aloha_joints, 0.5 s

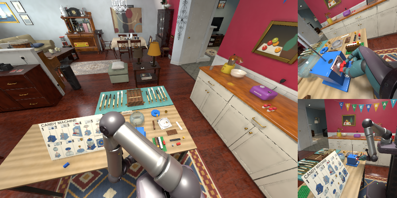R joints -46 67 19 115 101 -84 76, 363 156 90, 86 -11 -50, -13 -99 0, 7, tips 13 32 124, 15 64 125, 6 44 74, -10 40 66, -21 39 60. Torso joints 755. Base. Camera 23 139 853, 74 -15 -66, -20 -98 0
[-0.809, 1.164, 0.339, 2.016, 1.770, -1.462, 1.319, 0.08, 0.013, 0.032, 0.124, 0.015, 0.064, 0.125, 0.006, 0.044, 0.074, -0.010, 0.040, 0.066, -0.021, 0.039, 0.060, 0.755, 0.000, 0.000, 0.000]

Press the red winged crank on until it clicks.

[-0.785, 1.177, 0.330, 1.976, 1.775, -1.445, 1.315, 0.11, 0.016, 0.028, 0.125, 0.014, 0.065, 0.126, 0.006, 0.044, 0.074, -0.010, 0.040, 0.066, -0.021, 0.039, 0.060, 0.755, 0.000, 0.000, 0.000]
